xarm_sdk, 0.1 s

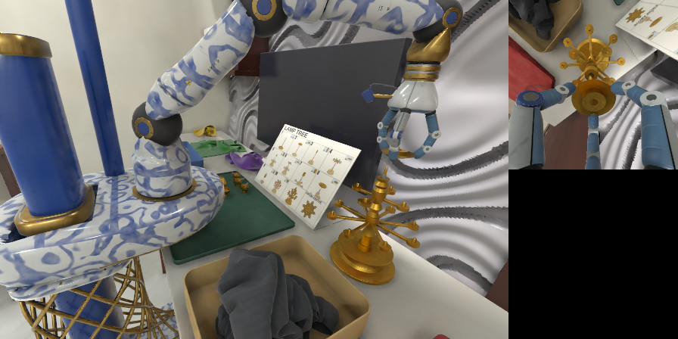R 533 -313 1106, -1 0 -100, 96 30 -1, 61, tips 0 -38 146, 33 19 146, -34 20 147. Base. Camera -2 -592 1255, 45 80 -39, 88 -48 4
arm.set_servo_cartesian([532.6, -313.0, 1106.3, -179.5, 0.0, 107.2])
arm.set_gripper_position(365)
arm.move_thumb(0.0, -38.0, 145.7)
arm.move_index(33.4, 19.2, 146.4)
arm.move_middle(-33.6, 19.9, 147.1)
base.move(0.0, 0.0, 0.0)

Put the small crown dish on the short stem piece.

arm.set_servo_cartesian([535.2, -317.2, 1106.3, -180.0, 0.6, 107.6])
arm.set_gripper_position(276)
arm.move_thumb(0.0, -28.6, 143.2)
arm.move_index(24.6, 14.0, 144.0)
arm.move_middle(-22.7, 11.9, 144.6)
